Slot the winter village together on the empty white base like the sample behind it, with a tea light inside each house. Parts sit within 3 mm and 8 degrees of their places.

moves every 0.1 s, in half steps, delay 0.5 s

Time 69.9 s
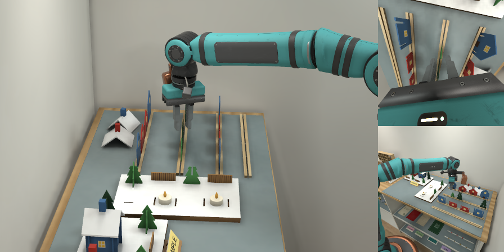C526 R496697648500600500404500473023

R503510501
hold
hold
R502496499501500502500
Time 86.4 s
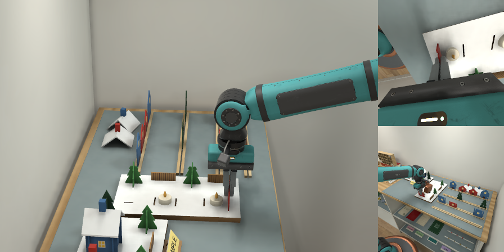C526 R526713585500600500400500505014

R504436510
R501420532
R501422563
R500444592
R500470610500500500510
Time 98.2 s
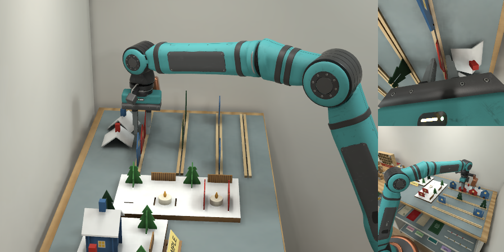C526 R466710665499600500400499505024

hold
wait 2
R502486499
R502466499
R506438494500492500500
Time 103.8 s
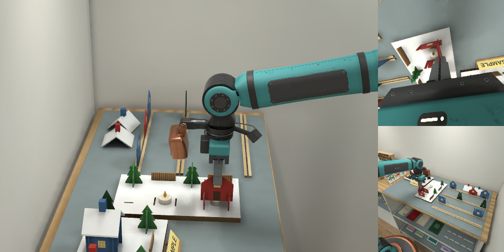C526 R518701579500600500495500400002

R503510501
R502510499
R502510499
hold
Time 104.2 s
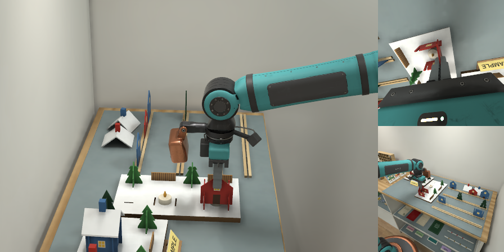C526 R518704579500600500495500400002

hold
hold
R502500499500500500512
hold
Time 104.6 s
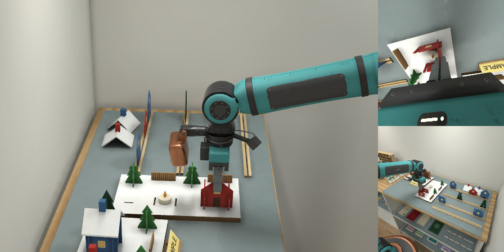C526 R518706579500600500495500400002

hold
hold
R503478501
R503442501
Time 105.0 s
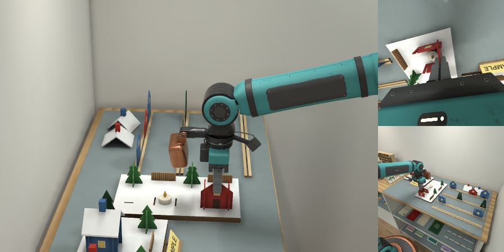C526 R518707579500600500495500400008

R495414515500492500500
R483404541500478500500
R470422573500464500500
R458450599500458500500
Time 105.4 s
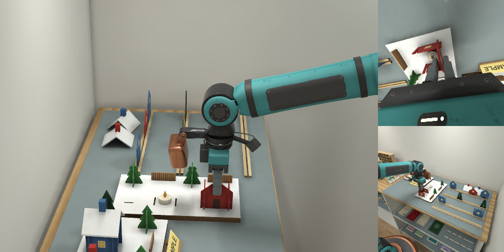C526 R518706579500600500495500400014

R451476615500456500510
R448494621502456499500
R447500624503456501500
R449500623503456501500
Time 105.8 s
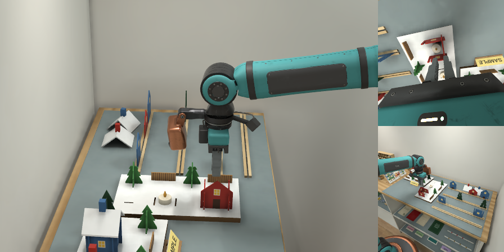C526 R516692585500600500506500400014

R449500623501456502500
R449500623500456500500
R449502623500456500500
R448502621502456499500
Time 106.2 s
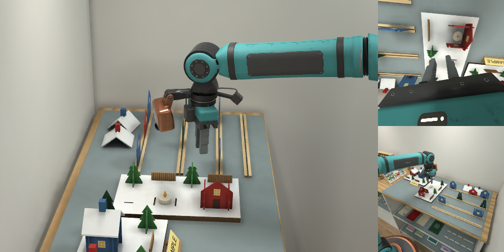C526 R506689606500600500532500405024

R448500621503456501500
R448500621503456501500
R448500621501456502500
R448500621500456500500
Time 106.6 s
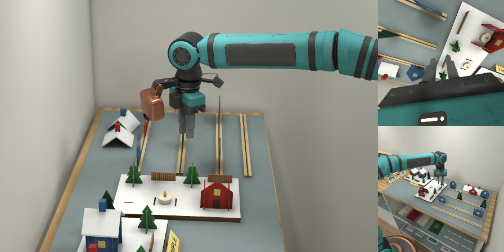C526 R496689627500600499556499417024

R448500621500458500500
R450500620503458501500
R451502622503456501500
R450504620503456501500
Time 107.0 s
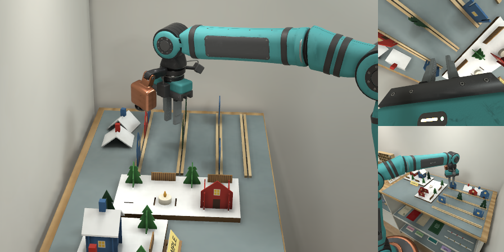C526 R487690649500600500576500435024

R453512614500456500500
R457526597500456500500
R470536570500460500500
R483540541503464501500
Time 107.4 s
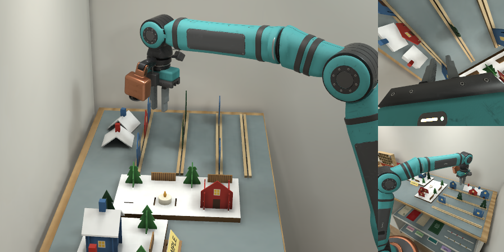C526 R477690670500600500591500458024

R494532518503474501500
R500516504501484502500
hold
R502500499
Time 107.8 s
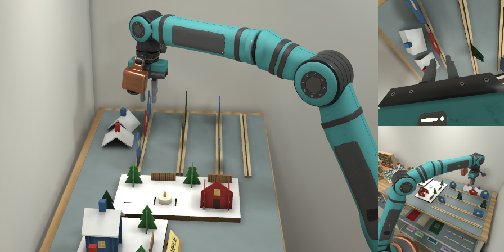C526 R469695688500600499599500483024

hold
hold
R502516499
R502536499
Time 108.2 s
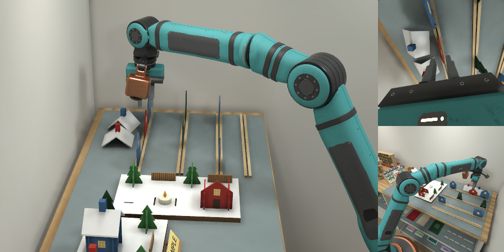C526 R468699691500600500600500495024

R502552499
R502550499
R503534498
R503518498
hold
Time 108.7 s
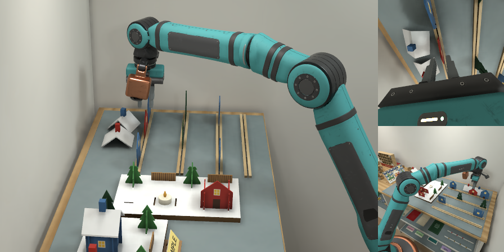C526 R468701691500600500600500495024

hold
R502498499
R502498499500500500476
hold
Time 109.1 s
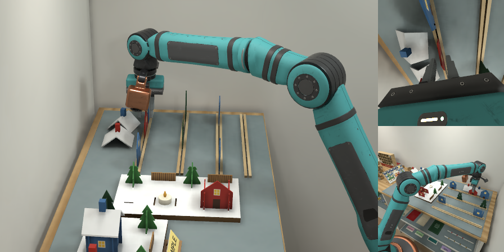C526 R468710691500600500600500495024

hold
hold
R502484499
R502464499
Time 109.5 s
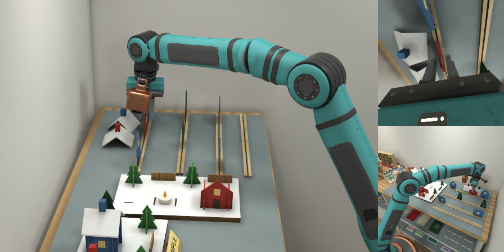C526 R468710691500600500600500495023

R508440486500508500500
R517420466500522500500
R532422438500536500500
R545434416501542502500
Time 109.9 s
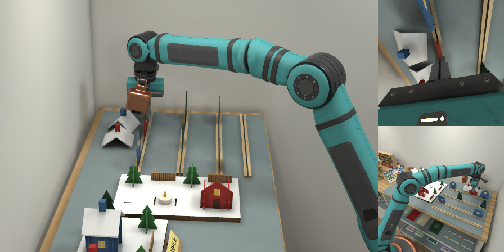C526 R468710691500600500600500495002

R555458398500544500500
R557472390500544500500
R557480387500546500500
R557482387500546500500
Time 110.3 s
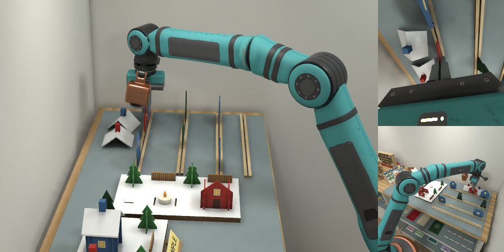C526 R469701688500600500599500488002

R559482386500544500500
R560484388498544501500
R560484388498544501500
R558484389498544501500
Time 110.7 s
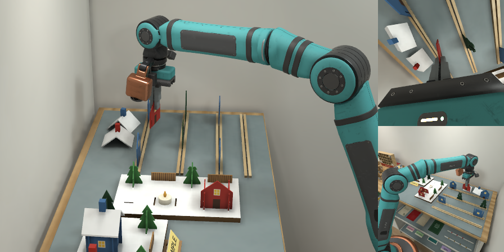C526 R478693671500600500592500462002

R557482387500544500500
R557482387500544500500
R559482386499546498500
R559482386497546499500
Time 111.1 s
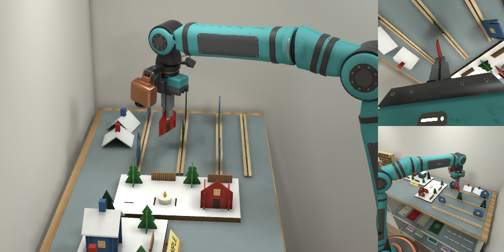C526 R488691651500600501578501438002

R558484389498544501500
R558484389498544501500
R558486389500544500500
R557488387500546500500
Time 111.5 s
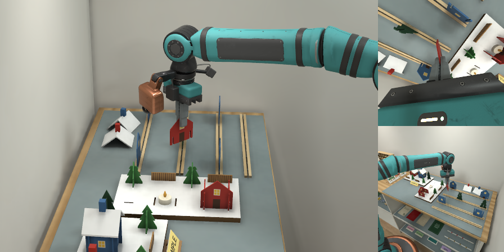C526 R498688632500600501559501419002

R554500396500544500500
R547518412498544501500
R533532440498540501500
R518540465498532501500
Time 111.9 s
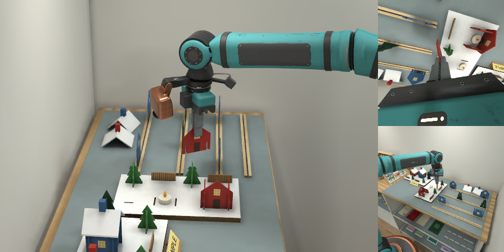C526 R508686612500600500534500406002

R508534486500520500500
R502520496500510500500
hold
hold
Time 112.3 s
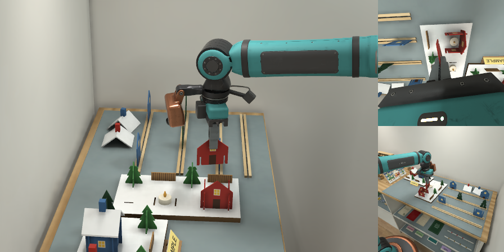C526 R517687595500600501508501400002

hold
R502500499
R503504498
R503508498
